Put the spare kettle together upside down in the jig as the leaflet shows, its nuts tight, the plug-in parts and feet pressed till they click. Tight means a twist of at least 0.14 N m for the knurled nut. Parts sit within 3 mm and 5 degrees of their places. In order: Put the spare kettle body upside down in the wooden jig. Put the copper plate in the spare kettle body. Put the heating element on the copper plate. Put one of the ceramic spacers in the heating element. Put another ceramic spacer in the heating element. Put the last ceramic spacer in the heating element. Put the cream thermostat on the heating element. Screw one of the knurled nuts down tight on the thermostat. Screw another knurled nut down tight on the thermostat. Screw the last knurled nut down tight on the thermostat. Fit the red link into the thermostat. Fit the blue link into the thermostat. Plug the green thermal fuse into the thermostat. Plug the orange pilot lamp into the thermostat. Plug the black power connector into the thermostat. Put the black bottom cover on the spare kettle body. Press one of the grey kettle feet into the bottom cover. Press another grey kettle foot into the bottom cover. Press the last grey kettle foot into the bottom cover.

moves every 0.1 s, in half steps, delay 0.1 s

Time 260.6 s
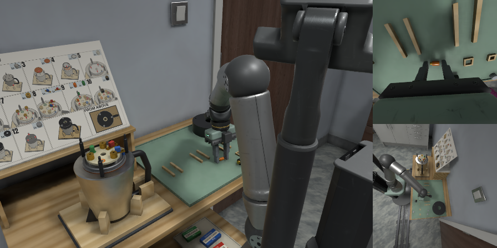C527 R533655475506599490585500552034e533552402

R500478500
R497466519502510501500e494500498
R494464550504528501500
R489472580506544502500
R489482599509558502500
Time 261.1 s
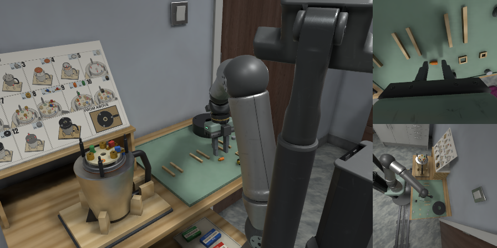C527 R532647485503600492594500535034e529554406

R490492591500566500500
R496494563487566500500
R504494530476564503500
R508494499468560507500
R511496481461554511500
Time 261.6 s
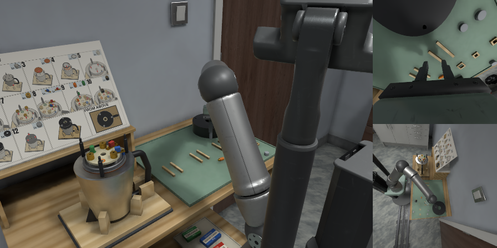C527 R532645498494597477596500474034e520566426

R513496466459550517500
R514494459458550521500
R515494458459550526500e528514535
R515496458463550531500e532510527
R515494458464550535500e551498518
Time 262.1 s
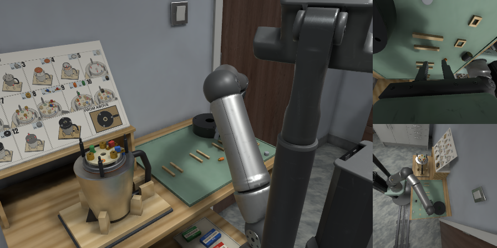C527 R535644489461580455576500435034e527570436

R514494459469548536500e573484505
R514494462476544534500e582476491
R511500469484534528500e563484491
R506510484490520518500e534496500
R501514493495510509500
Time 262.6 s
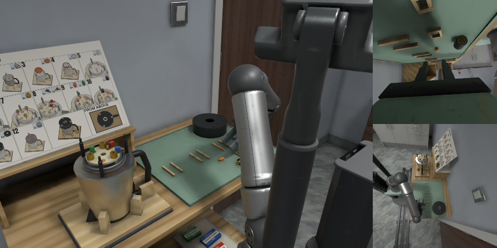C527 R538644479423551462544500410034e544567436

hold
hold
hold
R491508495500496500488
R482518490500492500500
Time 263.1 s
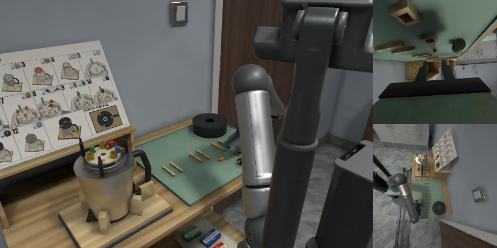C527 R538645479421549463542500409034e544567436

R476528485500490500500
R475534483500492500500
R482532490501494498500
R494524498
R500512500500500500500
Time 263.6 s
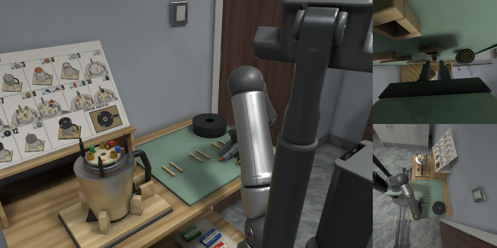C527 R533653475424550458549500413022e541569439

hold
hold
hold
R500500500500500500478
hold
hold
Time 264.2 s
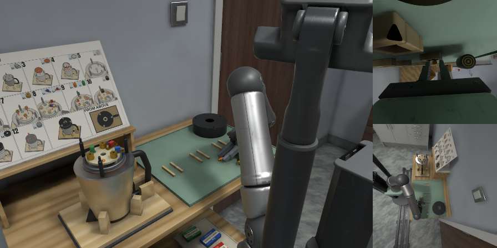C527 R533654475424550458549500413011e541569439

hold
R500492500
R500478500
R494456495503498497500
R483432486504494493500
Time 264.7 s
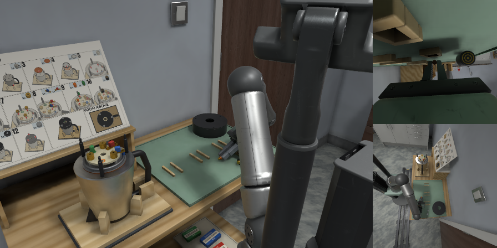C527 R532649475425551458549500413011e541566435

R467422468510486485500
R445426450515476476500
R432434438521472470500
R429438436523472470500
R429438436524472473500
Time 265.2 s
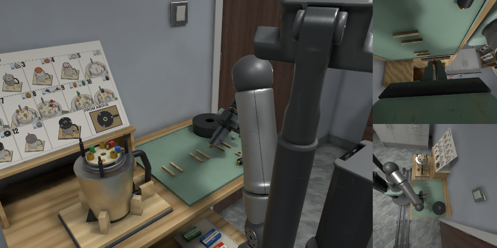C527 R519631463445570454564500423011e541552405

R429440438527472475500
R430440437529470475500
R430438437529470475500
R427438437530472478500
R429440436531472482500
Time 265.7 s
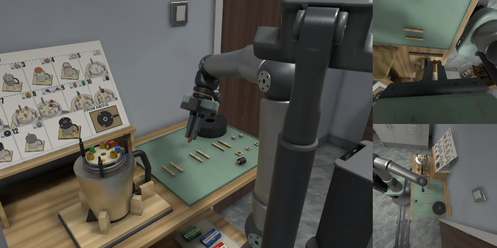C527 R499614446477591465583499444011e552548383

R429440436533470483500
R429440436534470485500
R426444433536470486500
R424450432537470487500
R420462431539468489500
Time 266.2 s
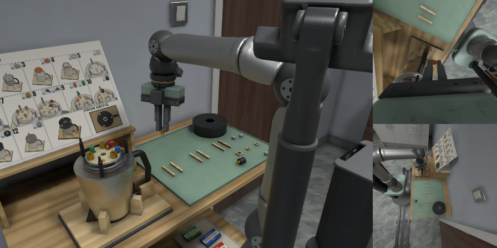C527 R477596425500600499596500473011e554548378

R418472427542466491500
R416482422544464495500
R415492421545462500500
R420508428543466500500
R433528440536470502500
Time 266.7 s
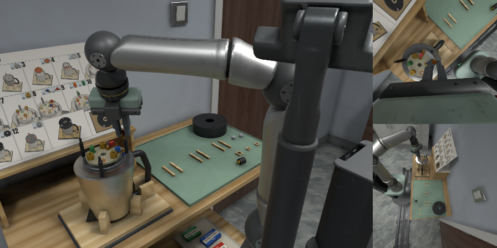C527 R456592406499593537600500504011e545548379

R453540459523478504500
R482536481510490504500
R497528497
hold
hold
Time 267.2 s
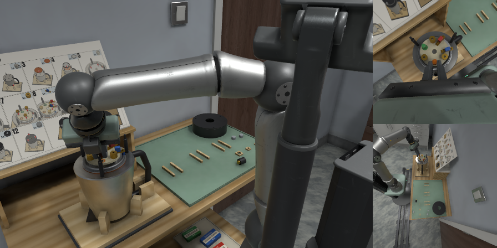C527 R448600399492587549599500517011e543548378

hold
R500500500
hold
R499504502501502498500
R497506503504502498500
R497506503
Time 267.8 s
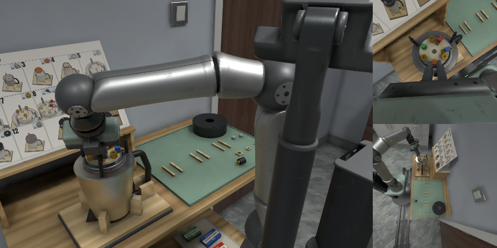C527 R448601399493586551599499515011e542548378

R500506500
R500506500
R500506500
R500506500
R500506500
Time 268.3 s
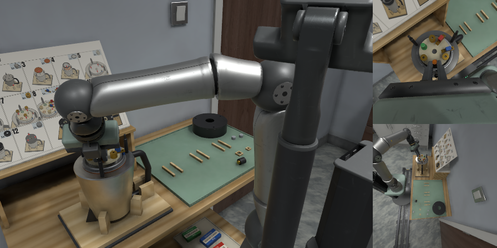C527 R448602399493586551599499515011e542548378

hold
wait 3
R500506500
R500510500
R500514500
R500518500
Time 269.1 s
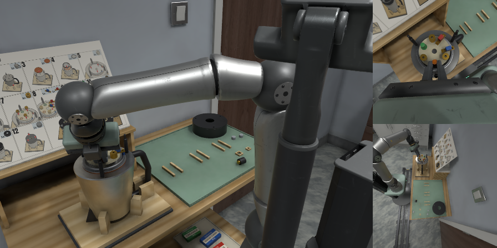C527 R448603399492585552599500515011e542548378

R500518500
R500516500
R500512500
R500506500
R500502500
R500498500
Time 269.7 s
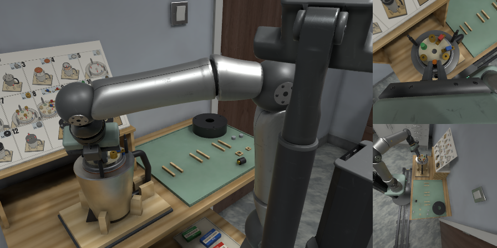C527 R448603399493586551599499515011e542548378

R500496500
hold
hold
R500496500500500500510
R500496500501500498505
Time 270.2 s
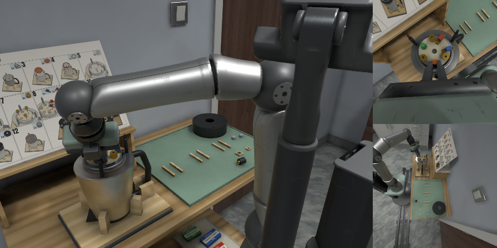C527 R447603400493586550599499515020e542548378

hold
hold
R501494496
R501480493
R503456487499500502500
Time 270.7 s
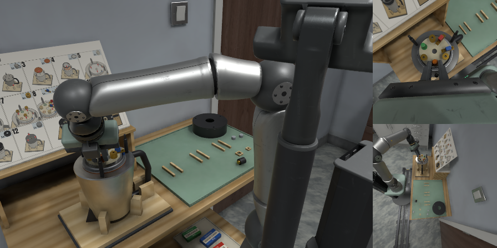C527 R448600399493586551599498515016e541548378

R506428484497502500500
R511432512490508499500
R515468566479516497500
R520496605471522496500
R520510615470522498500
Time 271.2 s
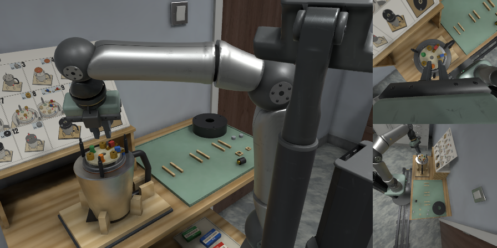C527 R451588410499592538600499505016e541548380

R520516615470522501500
R520516615472522502500
R520516615472522502500
R520516615470524504500
R524520613472524505500
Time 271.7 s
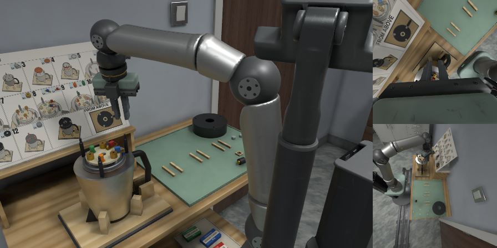C527 R457593442503599510599499483016e532550391

R531522608471524506500
R540524603468524509500
R552528595468526512500
R567534584468526512500
R579538571468526515500
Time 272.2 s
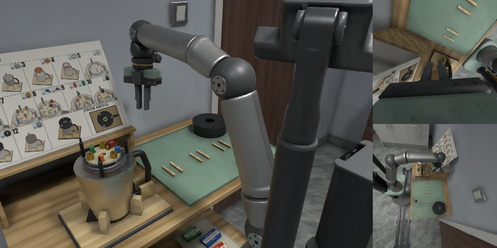C527 R470600469492598480592499460016e527555409

R589542556470526516500
R598542537473526516500
R602544522473524516500
R606544509476522516500
R606544499478520516500
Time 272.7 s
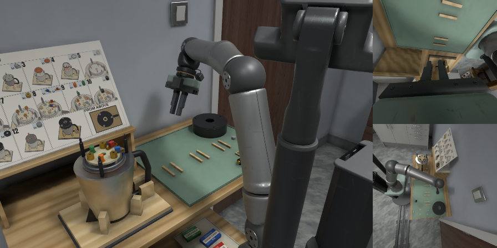C527 R497612479469586459580500440016e537556415

R607542492480520517500
R609544491480520517500
R609544491481520516500e525506517
R607544492483520517500
R606544491483518520500
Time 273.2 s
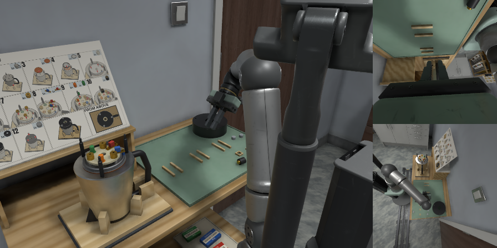C527 R530625476445569453565500424016e546556418

R609544491483518520500
R607544492483520520500
R597548492487518518500
R582554494490514515500
R556552496494510510500
